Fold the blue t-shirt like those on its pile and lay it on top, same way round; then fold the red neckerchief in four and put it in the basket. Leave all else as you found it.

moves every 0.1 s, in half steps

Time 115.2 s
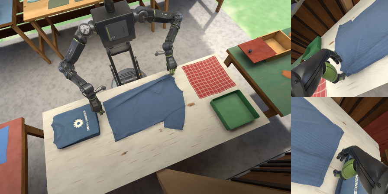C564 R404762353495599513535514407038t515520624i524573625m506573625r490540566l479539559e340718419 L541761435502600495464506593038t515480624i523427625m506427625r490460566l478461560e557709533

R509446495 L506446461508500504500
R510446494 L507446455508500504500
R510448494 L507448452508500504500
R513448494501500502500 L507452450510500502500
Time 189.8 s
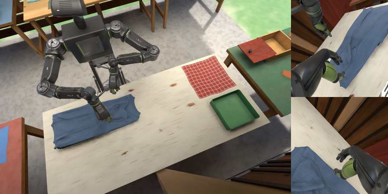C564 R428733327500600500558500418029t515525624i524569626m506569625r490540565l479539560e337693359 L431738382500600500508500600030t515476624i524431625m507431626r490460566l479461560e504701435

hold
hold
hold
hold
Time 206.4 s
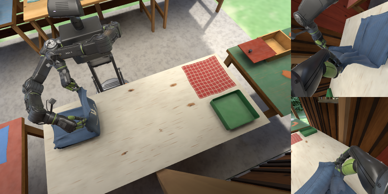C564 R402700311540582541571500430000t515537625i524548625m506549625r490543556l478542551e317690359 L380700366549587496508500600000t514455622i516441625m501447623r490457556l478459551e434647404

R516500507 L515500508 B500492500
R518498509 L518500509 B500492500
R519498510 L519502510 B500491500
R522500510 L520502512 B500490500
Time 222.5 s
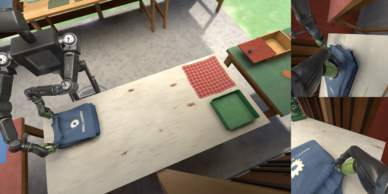C564 R331762284543579544572500430000t515538624i524548625m506549624r490543556l478542551e248717339 L308762341553585496508500600000t514455622i516441625m501447623r490457556l478459551e361711374

hold
hold
hold
R500500500 L500502500
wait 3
Rt505536481i495485492m498485491r500500501 Lt505474485i504520491m504512493l500500501
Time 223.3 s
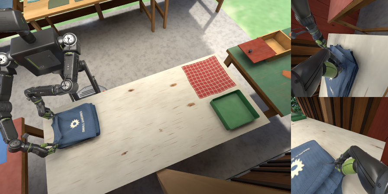C564 R331762283543579544571500430000t515538624i524548625m506549624r490543556l478542551e248717339 L308762341553585496508500600000t514455622i516441625m501447623r490457556l478459551e361711374

Rt502519492i498498498m499498497r500498504l501498502 Lt503490494i504511495m504503497r500501504
Rt500496499i501516502m500514500r500497508l501498506 Lt500512501i503496499m504490501r500502508l501502504
Rt500485500i501520500m500518501r500498505 Lt498521503i499488500m502484502r500502506l501502507
Rt500482501i500519499m501520501r500499503l500499504 Lt497524504i501487501m502482503
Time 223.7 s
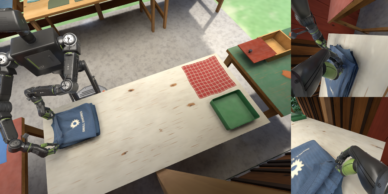C564 R331762283543579544571500430009t515536623i524560626m506560624r490540562l479540556e248717339 L308762341553585496508500600010t516463622i523438625m506439624r490459562l479460555e361711374

Rt500487501i500511499m500511501r500500502 Lt499516502r500500502
Ri500504500m500504500l500500502 Lt500505500i500497500m500497500r500500502l500500502
Rr500500502l500500502 Lt500499500r500500502
Ri500499500m500499500r500500502 Lt500498500i500501500m500502500r500500502
Rt500501500 Lm500501500
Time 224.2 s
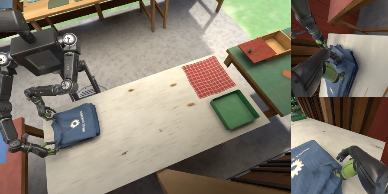C564 R331762283543579544571500430032t515523624i524570625m506570625r490540565l478539559e248717339 L308762341553585496508500600032t515477624i524430626m506430625r490460566l478461559e361711374

hold
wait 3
R498500501 L496502501
R492500499 L486500499501500504500e492518506
R485500497498500504500 L473498496501500507500e485532513
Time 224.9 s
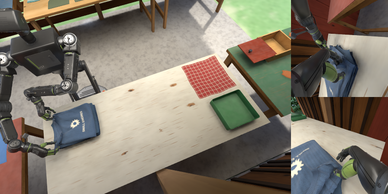C564 R330762283543579544571500430031t515524624i524570625m506570625r490540566l478539559e248717339 L307762340552586496508500600032t515476624i524430626m506430625r490459566l479461559e360712375

R479498494497500505500 L464498491501500510500e478530514
R475496492495500504500 L463494490500502513500e478520511
R471498490494500505500 L472490492500500516500
R471496490494500508500 L485480492500500518500
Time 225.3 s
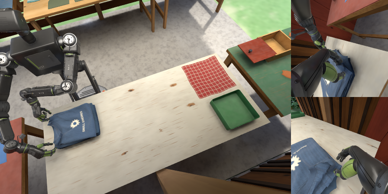C564 R325761281540582541571500430031t515524624i524570625m506570625r490540566l478539559e245715339 L299760338544590497508500600031t515476624i524430626m506430625r490459566l479461559e356717377

R476492494492502509500 L495462488501500523500e528482490
R478486495489502509500 L504450489502500524500e535472486
R481478496489502509500 L508448491501498523500e538468486
R485470497491504511500 L515452493503498519500e538464486
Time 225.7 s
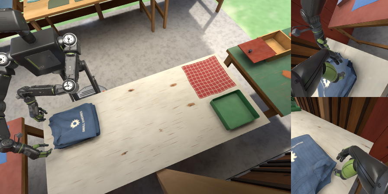C564 R319758279534587534570500429031t515524624i524570625m506570625r490540566l478539559e240713339 L298751335528596498507500600031t515476624i524430626m506430625r490459566l479461559e363712375

R489466499491504511500 L524458498504496515500e542462488
R492462499491506511500 L537462503503494513500e552456490
R496464501491506511500 L550464507503494510500e563450494
R501466504491506511500 L563464512503494510500e572446499
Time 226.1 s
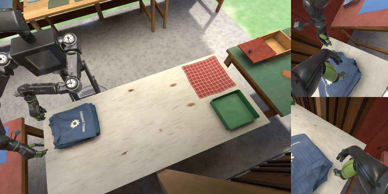C564 R317751278529592527567501426031t515524624i524570625m506570625r490540566l478539559e235707338 L305742335518598501504498600031t515476624i524430626m506430625r490459566l479461559e374702372

R502466506495506512500 L571466516503494510500e582448507
R502466509496506511500 L576468519505494512500e582466517
R500466513495508512500 L581468521505494512500e590484529
R500466516495508512500 L583470521503496510500
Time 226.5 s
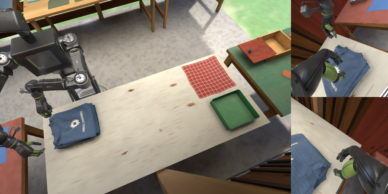C564 R316744279521595521563503422031t515524624i524570625m506570625r490540566l478539559e233702337 L321735339509599505500495600031t515476624i524430626m506430625r490459566l479461559e392695376

R501464517496508511500 L585472520505496509500
R501468520498508513500 L584476518506494510500
R501468520496508514500 L579478517503494510500
R500468521495506512500 L575478518504494507500
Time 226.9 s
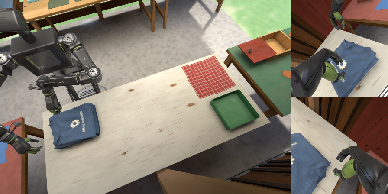C564 R316736282514598517557506418031t515524624i524570625m506570625r490540566l478539559e232697337 L339729343501600508496493600031t515476624i524430626m506430625r490459566l479461559e410694387

R501468523496506511500 L570478514505494503500
R500468521496508511500 L567480511504494502500
R501470523496508514500e505472493 L567482511504494502500e543484545
R502470524498508513500 L569482510504494499500
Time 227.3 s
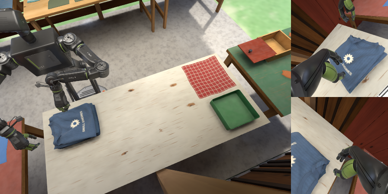C564 R316730287506599513552508415031t515524624i524570625m506570625r490540566l478539559e233693336 L354725346498599511492489599031t515476624i524430626m506430625r490459566l479461559e421692397

R502470524501510510500 L570482509504494499500
R502474524502510509500 L569484510503492500500
R502474527502510509500 L572486510504492502500
R503476529502512509500 L569488510506494500500
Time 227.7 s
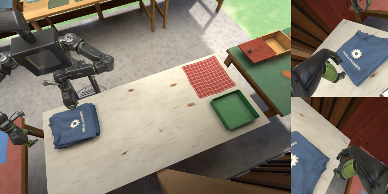C564 R316723292500599514545512411031t515524624i524570625m506570625r490540566l478539559e235688335 L370721347497599514487486598031t515476624i524430626m506430625r490459566l479461559e429690407

R505478527504512507500 L565488508504494499500
R506480526504510507500 L556490508
R504484523502506506500 L548494507503496500500
R501488520502506506500 L539496506503496500500
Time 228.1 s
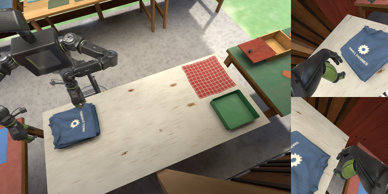C564 R317719297495599516537516409031t515524624i524570625m506570625r490540566l478539559e238685333 L382718349497599516484483597031t515476624i524430626m506430625r490459566l479461559e434689415

R502492514 L528496505
R501494510501502502500 L518498503500498500500
hold
R500500503
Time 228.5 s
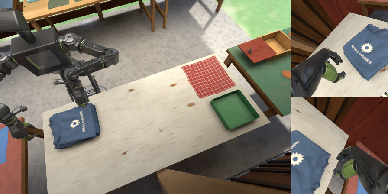C564 R317717299494598517534518408031t515524624i524570625m506570625r490540566l478539559e239684333 L387718349496598517482483597031t515476624i524430626m506430625r490459566l479461559e435689418

hold
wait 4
L497500503
hold
hold
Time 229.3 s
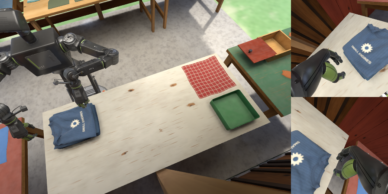C564 R317718299494598517535518408031t515524624i524570625m506570625r490540566l478539559e239684333 L386718349496599517482483597031t515476624i524430626m506430625r490459566l479461559e435689418

hold
R510508505498500501500t500504500i500496500m500495500
R522518508495500504500
R535532510491500505500t500504500i500496500m500495500
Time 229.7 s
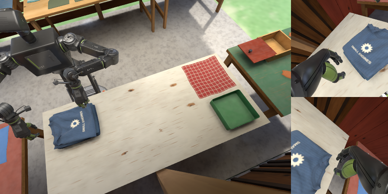C564 R320720300492599514534516407024t515527624i524567625m506566625r490540566l478539559e241685333 L386718349496599517482483597031t515476624i524430626m506430625r490459566l479461559e435689418

R544544512490500506500t500504500i500496500m500495500
R547550512490500506500t500504500i500496500m500495500
R543550511490498506500t500504500i500496500m500495500e540516495
R539552509488498505500t500504500i500496500m500495500e539514496
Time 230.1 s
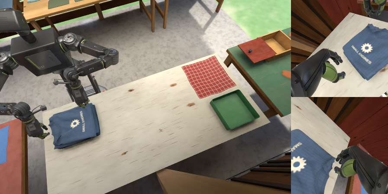C564 R330731301487599507535511407015t515532624i524562625m506560625r490540566l478539559e250688331 L386718349496599517482483597031t515476624i524430626m506430625r490459566l479461559e435689418

R536554509488500505500t500504500i500496500m500495500
R531554508490500506500t499504500i500495500m500495500
R526554506490500506500t499504500i500495500m500495500
R521556503488500505500t500504500i500495500m500495500
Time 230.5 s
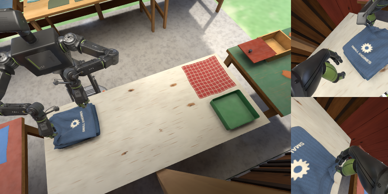C564 R337743302483599499534505406004t515536624i524557625m506554625r490540566l478539559e258693331 L386718349496599517482483597031t515476624i524430626m506430625r490459566l479461559e435689418

R517558501488498505500t500504500i500495500m500496500
R511558501490498506500t500504500i500495500m500497500
R507560499492500506500t500504500i500496500 L498502501
R506562498497500505500t500503499i499498499m500498499e521522506
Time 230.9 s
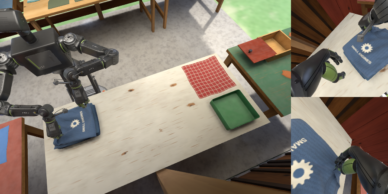C564 R339756302478597492535500406000t515540625i524551626m506551626r490540566l478539559e263699332 L386718349496599517482483597031t515476624i524430626m506430625r490459566l479461559e435689418

R506560498498500504500t502515494i498493497m499493496r500500499l501500499e521520506
R503546497498500504500t503528487i496486494m499486492r500500497l501500497
R500534500498500504500t502521491i497490496m499489494
R498516501t504529485i496485493m499485491r500500497
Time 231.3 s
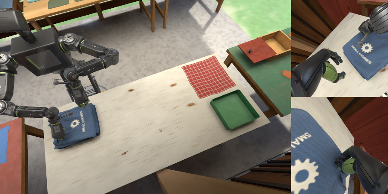C564 R340764301475596491535500406000t515546623i523550625m505547624r490540563l479539556e267703333 L386718349496599517482483597031t515476624i524430626m506430625r490459566l479461559e435689418

Rt505532481i494482491m499484490r500500497l500500498
R498500501l500500498
Rr500500497l500501498
Rr500500497l500501498
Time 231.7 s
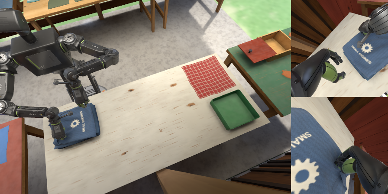C564 R340765301475596491535500406000t516547622i525549625m506547624r491540560l479540554e267704333 L386718349496599517482483597031t515476624i524430626m506430625r490459566l479461559e435689418

Rm498484490l500501498
R497500500r500501498l500501498
R492502496l500501498
R485504494r499501499
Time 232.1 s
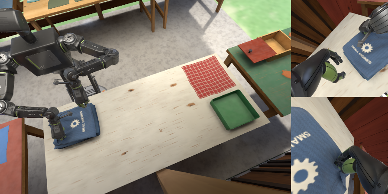C564 R339765300475596491535500406000t516547622i525549625m506546624r491541557l478541552e266704333 L387718349496599517482483597031t515476624i524430626m506430625r490459566l479461559e435689418

R478504492r499501499l500501499
R471504488
R467502483r500501499
R463502481r500502499
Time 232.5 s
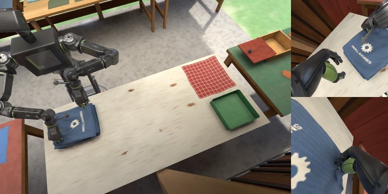C564 R333765297475597491535500406000t516547622i525549625m506546624r490542556l478542551e261704333 L386718349496599517482483597031t515476624i524430626m506430625r490459566l479461559e435689418

R462502480
R462500480
R462500480499498498500e467490499
R462500480
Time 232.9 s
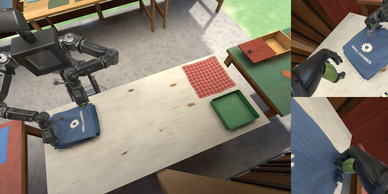C564 R325765292476597490535500407000t516547622i525549625m506546624r490543556l478542551e254703333 L386718349496599517482483597031t515476624i524430626m506430625r490459566l479461559e435689418

R461500478
R462498480
R462496480
R462494480
